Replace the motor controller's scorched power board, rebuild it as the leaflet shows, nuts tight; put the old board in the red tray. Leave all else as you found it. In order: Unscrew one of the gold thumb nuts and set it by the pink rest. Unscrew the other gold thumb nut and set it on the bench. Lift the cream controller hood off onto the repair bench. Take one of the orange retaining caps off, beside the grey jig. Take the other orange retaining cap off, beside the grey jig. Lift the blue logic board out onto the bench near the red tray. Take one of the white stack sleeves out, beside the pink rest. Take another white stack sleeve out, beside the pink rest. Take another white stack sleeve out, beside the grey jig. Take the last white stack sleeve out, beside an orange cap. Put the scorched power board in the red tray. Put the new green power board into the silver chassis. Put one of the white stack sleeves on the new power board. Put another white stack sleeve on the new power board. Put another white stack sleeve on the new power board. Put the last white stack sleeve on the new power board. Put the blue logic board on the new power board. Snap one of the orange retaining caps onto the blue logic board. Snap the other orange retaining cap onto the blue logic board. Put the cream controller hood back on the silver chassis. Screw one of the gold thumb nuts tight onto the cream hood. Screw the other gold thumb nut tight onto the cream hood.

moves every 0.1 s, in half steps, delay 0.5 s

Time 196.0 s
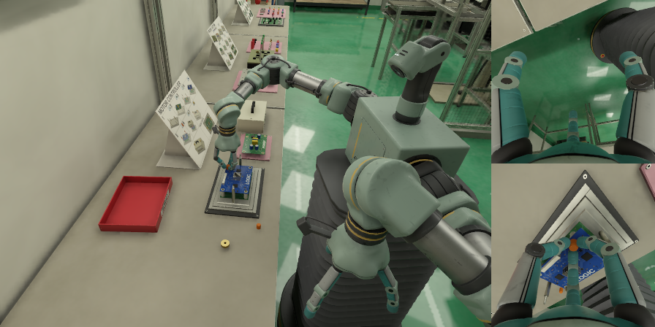C538 R487689490500600500600500509012t500487647i513507647m488507647e530613543 L547630328500600500493500600142t500582647i571459647m429459647e598601289

R502488500m516491490
R502486500
Rt500516491i480489487m518490488
Rt500517490i478487485m520489486
Rt500513493i483490490m516491490
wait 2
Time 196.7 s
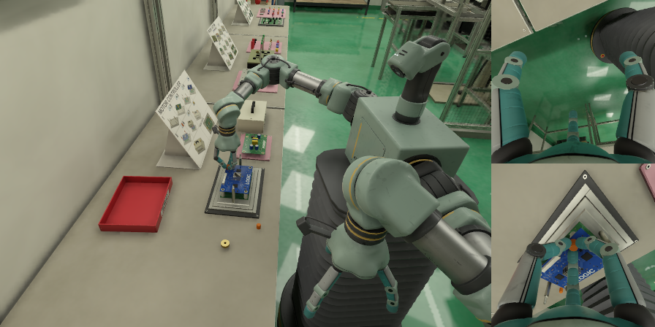C538 R487689490500600500600500509009t500488647i512506646m489506646e530613543 L547630328500600500493500600142t500582647i571459647m429459647e598601289

R502488502i482490489
R504474501
R502456502
R500444498
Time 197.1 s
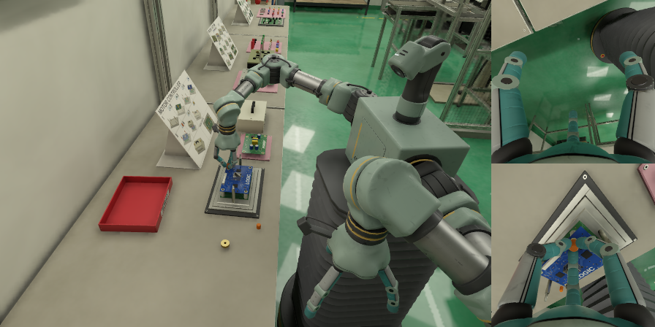C538 R487687490500600500600500509009t500489646i512507646m489506646e530612543 L547630328500600500493500600142t500582647i571459647m429459647e598601289

R486440476
R472444452
R455472422
R441500404
